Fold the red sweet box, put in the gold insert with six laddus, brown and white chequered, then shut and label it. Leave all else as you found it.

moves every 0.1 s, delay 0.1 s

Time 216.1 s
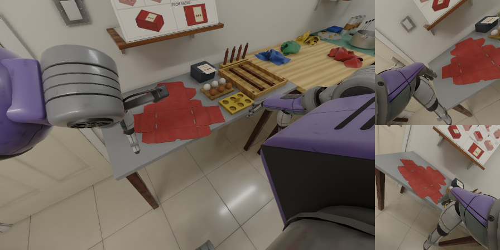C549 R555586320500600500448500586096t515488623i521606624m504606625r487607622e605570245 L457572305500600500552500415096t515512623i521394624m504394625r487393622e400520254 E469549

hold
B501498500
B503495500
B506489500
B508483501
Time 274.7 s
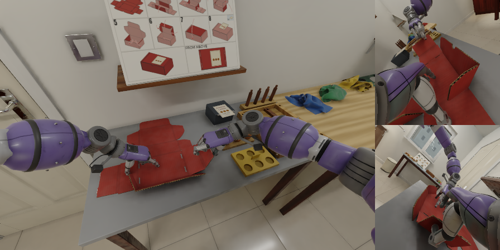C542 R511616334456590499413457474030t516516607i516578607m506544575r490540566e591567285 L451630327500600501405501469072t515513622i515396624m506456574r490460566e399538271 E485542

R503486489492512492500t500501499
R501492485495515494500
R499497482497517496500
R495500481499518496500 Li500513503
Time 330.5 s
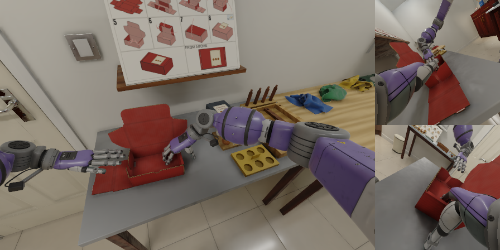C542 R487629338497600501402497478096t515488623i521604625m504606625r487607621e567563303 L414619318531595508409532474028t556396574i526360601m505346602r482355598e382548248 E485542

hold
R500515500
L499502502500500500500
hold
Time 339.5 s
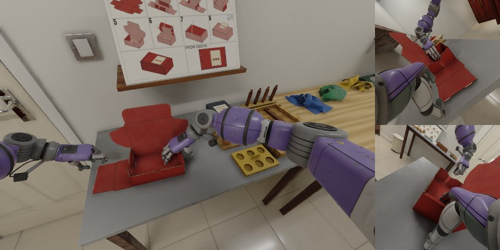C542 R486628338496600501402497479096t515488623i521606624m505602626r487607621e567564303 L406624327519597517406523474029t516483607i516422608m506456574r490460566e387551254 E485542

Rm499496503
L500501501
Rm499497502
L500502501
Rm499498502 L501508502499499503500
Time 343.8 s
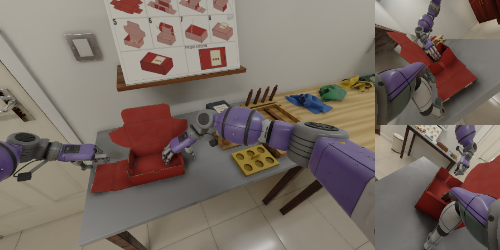C542 R487629338497600501402497479096t515488623i521606624m504609625r487607621e567564303 L408624328519597517406523474028t516482606i516422608m506456574r490460566e386551253 E485542

hold
Rm498501502
L499503501500500501500
L499509502499500503500
Rm499501501 L499516502498499505500
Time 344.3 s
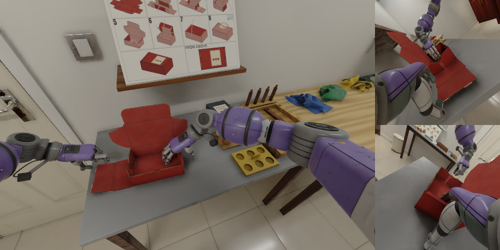C542 R487629338497600501402497479096t515488623i521606624m504608625r487607621e567564303 L408624328518597517406522474029t516484607i516422608m506456574r490460566e386551253 E485542

R501515498m499501501 L500520502498499506500
L500519501498499506500
Rm499500502 L503512502498500504500e504498505
L505505503
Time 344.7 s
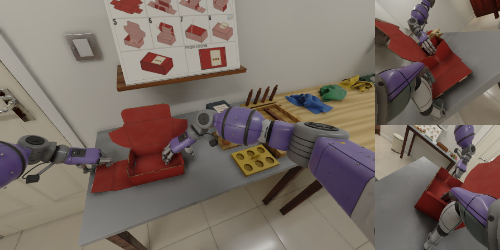C542 R487629338497600501402497479096t515488623i521606624m504608625r487607621e567564303 L408631328510598514405514472029t516484607i516422608m506456574r490460566e388553255 E485542

Rm499499502 L506502504500500500500
L506501503
L504499502501500498500
Rm499498502 L502496502501500496500
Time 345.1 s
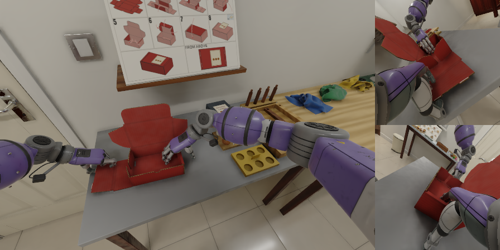C542 R487629338497600501402497479096t515488623i521606624m504608625r487607621e567564303 L410632329509599513405513472029t516484607i516422608m506456574r490460566e389552257 E485542

L500494501502501494500
L500494501502501492500
L500494501502501491500
Rm499498503 L500493501503501491500
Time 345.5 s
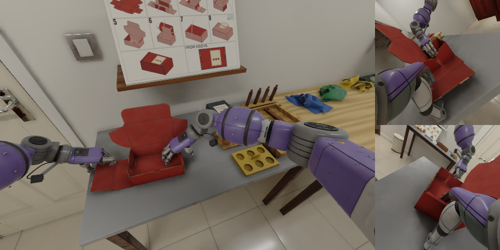C542 R487629338497600501402497479096t515488623i521606624m504607625r487607621e567564303 L411629329519597516406523474029t516484607i516422608m506456574r490460566e389554256 E485542

L501491501503501491500
Rm499497503 L502489502502501491500
L504488502502501490500
L505487503503501490500t501500500
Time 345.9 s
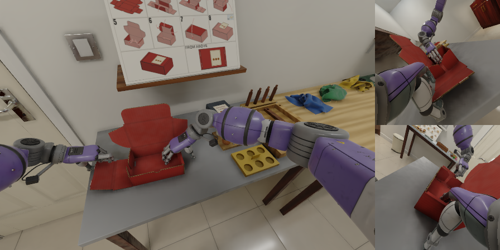C542 R487629338497600501402497479096t515488623i521606624m504607625r487607621e567564303 L413625329531593520409535476030t516484607i516422608m506456574r490460566e389555255 E485542

L508488503502501493500
L510490504501500496500
L512491505
L513492505
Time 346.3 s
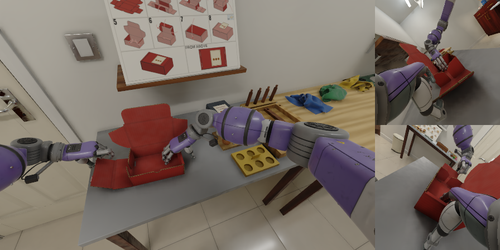C542 R487629338497600501402497479096t515488623i521606624m504607625r487607621e567564303 L416619330541589522413545479030t516484607i516422608m506456574r490460566e389556255 E485542

L514494505499500501500
Rm499497503 L512496505499500502500t499500500
L502496502499500502500
L491496498499500501500
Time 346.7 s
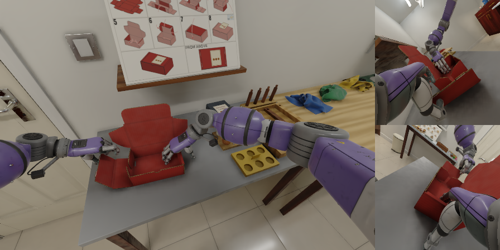C542 R487629338497600501402497479096t515488623i521606624m504607625r487607621e567564303 L422616331540589522413544478030t516484607i516422608m506456574r490460566e388553254 E485542

L486494492497500496500
Rm499496502 L484493486494500491500
L481498478495501488500
L479504475498501488500
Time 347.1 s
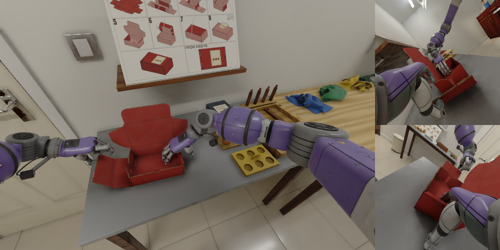C542 R487629338497600501402497479096t515488623i521606624m504607625r487607621e567564303 L417613328544588518415547476030t516485607i516422608m506456574r490460566e386553252 E485542

L486506484500500493500
L495503496
hold
hold
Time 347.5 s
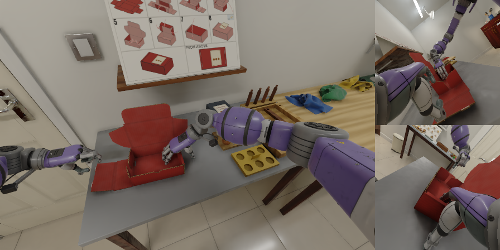C542 R487629338497600501402497479096t515488623i521606624m504607625r487607621e567564303 L412614320554583517421556476030t516484607i516422608m506456574r490460566e385556249 E485542

Rm499496503
hold
L500501501
Lt501501504i500497506m500500504
Lt504508512i501488514m499495522
Lt500518516i503479516m498472544
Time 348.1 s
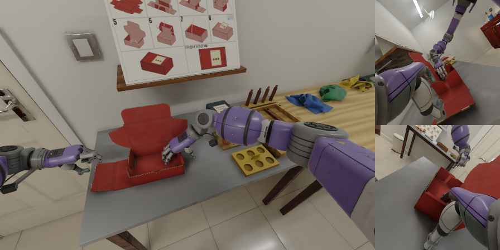C542 R487629338497600501402497479096t515488623i521606624m504607625r487607621e567564303 L412614320553583517421556476032t516485609i516420612m506457577r490460566e385556249 E485542

Lt497524511i505478509m499446544
Lt499518504i505489503m500449526
Lt500510500i505497501m502464507
Lt500504500i503497500m502484500
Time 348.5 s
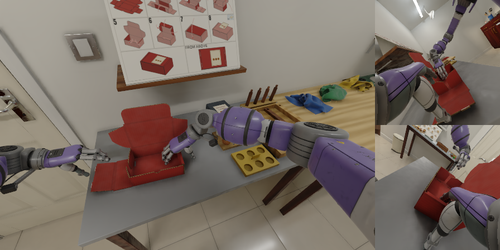C542 R487629338497600501402497479096t515488623i521606624m504607625r487607621e567564303 L412614320553583517421556476094t516509623i521397625m505405626r490460566e385556249 E485542

Lt499502500
Rm500495504
hold
L500501501499500499500
L501501501498500497500
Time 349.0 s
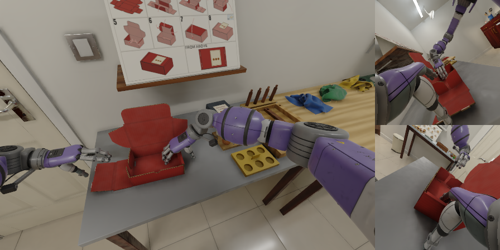C542 R487629338497600501402497479096t515488623i521606624m504607626r487607621e567564303 L412614320553583517421556476096t515512623i523395625m507394625r490460566e385556249 E485542

Rm499496502 L502503501496500495500
L502511501497500496500
L503518501
L507516503
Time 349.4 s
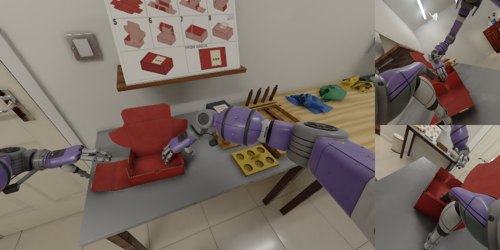C542 R487629338497600501402497479096t515488623i521606624m504607626r487607621e567564303 L413615320558581514424559474096t515512623i523395625m507394625r490460566e387558251 E485542

L510511504
L514506506
L518503506
L524501508
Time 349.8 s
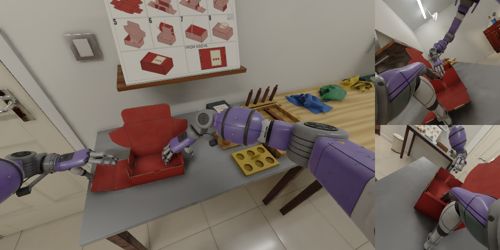C542 R487629338497600501402497479096t515488623i521606624m504606625r487607621e567564303 L417620321558581514424559474096t515515622i523395625m507394625r490460566e390561252 E485542

L529501509t500493503
L532502509t501484507e503499505
Rm500503502 L530502509t501478509
Rm500512501 L525498507500501497500t501475510
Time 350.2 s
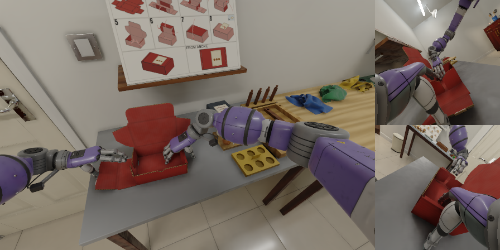C542 R487628339497600502402498480096t515488623i521606624m503594626r487607621e568563303 L425620324556582513422557473096t515528616i523395625m507394625r490460566e389559253 E485542

Rm500518501 L520494505t501469512
Rm500523501 L518491504501501495500t501467511
R501515496m500527500 L518490505t501466510
Rm501531499 L519490505501501494500t501467509
